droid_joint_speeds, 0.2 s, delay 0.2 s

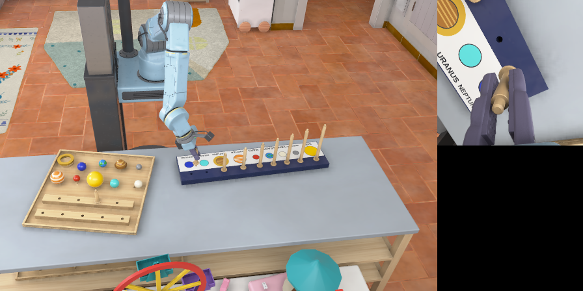R joints 77 50 -11 108 60 39 36, 182 -508 119, 41 -10 -91, -23 -97 1, 11. Torso joints 511. Camera 26 -1695 1199, 15 75 -65, 99 -15 5

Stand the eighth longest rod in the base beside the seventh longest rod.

[-0.03, 0.05, 0.02, -0.02, 0.04, -0.03, -0.01, 1.00, 0.000]
